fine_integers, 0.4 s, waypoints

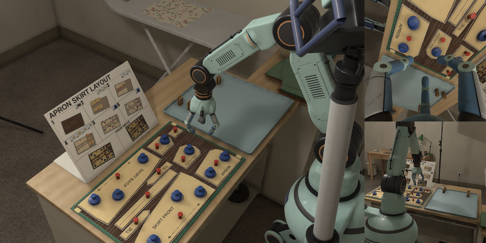R 421 43 164, -1 0 -100, 100 0 -1, 56, tips 0 -36 147, 32 18 146, -31 18 146. Base. Camera -141 919 1126, 45 -60 -67, -80 -60 0
42145,4260,16440,-22155,-22163,93,5628,0,-3596,14660,3153,1797,14620,-3123,1824,14648,0,0,0

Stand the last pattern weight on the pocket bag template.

40410,4004,17784,-22128,-22138,272,5648,0,-3592,14663,3159,1809,14614,-3186,1821,14627,0,20,1
